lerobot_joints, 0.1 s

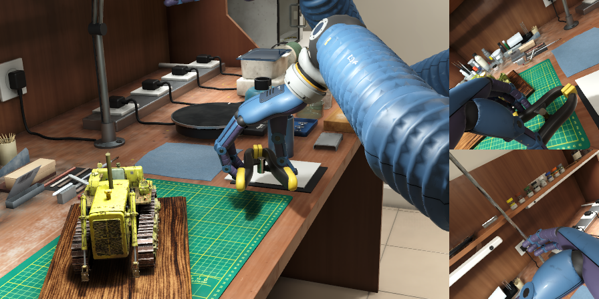R joints 0 61 39 138 11 -89 133, 556 -667 337, 97 -15 -20, -16 -99 0, 116, tips 15 -27 139, 23 111 142, 6 111 142, -11 111 137. L joints 92 -10 -87 100 44 -81 87, 496 -447 78, -2 -19 -98, -89 45 -7, 67, tips 14 4 142, 23 -77 142, 6 -79 142, -11 -81 138. Torso joints 220. Camera 903 407 442, -35 -87 -33, -92 39 -4
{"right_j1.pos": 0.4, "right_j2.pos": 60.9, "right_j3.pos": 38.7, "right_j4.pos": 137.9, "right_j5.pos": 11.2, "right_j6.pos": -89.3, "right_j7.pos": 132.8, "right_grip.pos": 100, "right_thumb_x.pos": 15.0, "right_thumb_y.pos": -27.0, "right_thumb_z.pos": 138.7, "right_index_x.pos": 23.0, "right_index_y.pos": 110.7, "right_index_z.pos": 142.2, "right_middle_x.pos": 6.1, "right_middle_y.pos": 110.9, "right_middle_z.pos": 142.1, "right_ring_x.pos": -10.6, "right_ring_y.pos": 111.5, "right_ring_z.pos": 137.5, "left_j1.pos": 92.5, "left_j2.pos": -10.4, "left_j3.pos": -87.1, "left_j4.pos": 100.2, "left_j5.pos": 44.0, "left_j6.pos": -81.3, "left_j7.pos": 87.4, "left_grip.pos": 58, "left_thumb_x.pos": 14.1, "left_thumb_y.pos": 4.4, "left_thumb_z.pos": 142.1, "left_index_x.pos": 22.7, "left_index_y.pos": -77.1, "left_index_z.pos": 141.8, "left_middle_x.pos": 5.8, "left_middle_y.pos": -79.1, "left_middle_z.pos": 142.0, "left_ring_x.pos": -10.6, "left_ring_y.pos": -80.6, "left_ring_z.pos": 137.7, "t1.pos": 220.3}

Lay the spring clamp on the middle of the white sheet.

{"right_j1.pos": 0.3, "right_j2.pos": 60.9, "right_j3.pos": 38.7, "right_j4.pos": 137.9, "right_j5.pos": 11.1, "right_j6.pos": -89.3, "right_j7.pos": 132.8, "right_grip.pos": 100, "right_thumb_x.pos": 15.0, "right_thumb_y.pos": -27.0, "right_thumb_z.pos": 138.7, "right_index_x.pos": 23.1, "right_index_y.pos": 110.7, "right_index_z.pos": 142.2, "right_middle_x.pos": 6.1, "right_middle_y.pos": 110.9, "right_middle_z.pos": 142.1, "right_ring_x.pos": -10.6, "right_ring_y.pos": 111.5, "right_ring_z.pos": 137.5, "left_j1.pos": 92.2, "left_j2.pos": -11.6, "left_j3.pos": -86.9, "left_j4.pos": 98.3, "left_j5.pos": 46.2, "left_j6.pos": -74.8, "left_j7.pos": 79.7, "left_grip.pos": 45, "left_thumb_x.pos": 14.3, "left_thumb_y.pos": -11.2, "left_thumb_z.pos": 145.3, "left_index_x.pos": 22.1, "left_index_y.pos": -69.2, "left_index_z.pos": 140.3, "left_middle_x.pos": 5.8, "left_middle_y.pos": -73.8, "left_middle_z.pos": 140.8, "left_ring_x.pos": -10.5, "left_ring_y.pos": -77.7, "left_ring_z.pos": 137.0, "t1.pos": 220.7}
